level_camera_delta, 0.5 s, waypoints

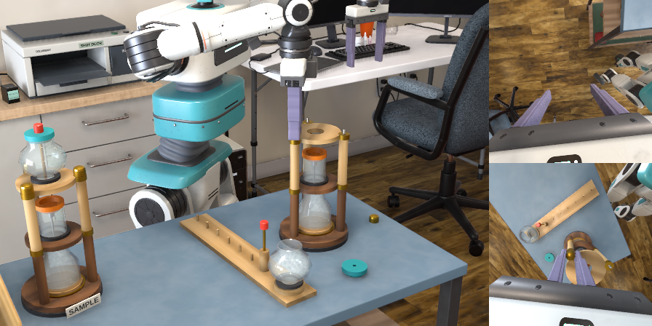R 96 506 1379, 0 100 0, 16 0 99, 22. L 352 521 2034, 0 100 1, -85 0 -53, 100. Base. Camera 779, -1 39 92, 100 2 0

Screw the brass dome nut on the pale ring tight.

R500501500500581500478 B500500500
